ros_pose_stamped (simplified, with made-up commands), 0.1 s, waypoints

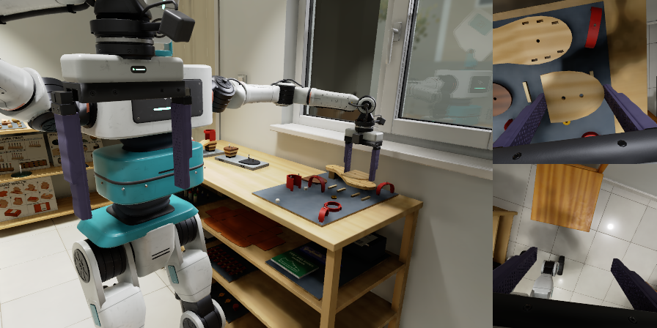R 460 -276 318, 0 0 -100, 0 -100 0, 128. L 350 683 97, 0 1 -100, 98 -19 0, 97. Base. Camera 830 -478 472, -65 71 -28, 74 67 1
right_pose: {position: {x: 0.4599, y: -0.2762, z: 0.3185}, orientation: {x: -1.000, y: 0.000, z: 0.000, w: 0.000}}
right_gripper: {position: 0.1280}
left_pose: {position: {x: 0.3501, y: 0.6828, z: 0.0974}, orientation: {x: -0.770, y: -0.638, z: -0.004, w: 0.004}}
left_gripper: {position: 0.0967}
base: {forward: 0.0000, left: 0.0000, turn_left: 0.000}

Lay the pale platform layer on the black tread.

right_pose: {position: {x: 0.4586, y: -0.2767, z: 0.3195}, orientation: {x: -1.000, y: 0.000, z: 0.000, w: 0.000}}
left_pose: {position: {x: 0.2988, y: 0.6977, z: 0.1094}, orientation: {x: -0.764, y: -0.646, z: 0.001, w: 0.002}}
left_gripper: {position: 0.0868}
base: {forward: -0.0008, left: -0.0001, turn_left: 0.001}
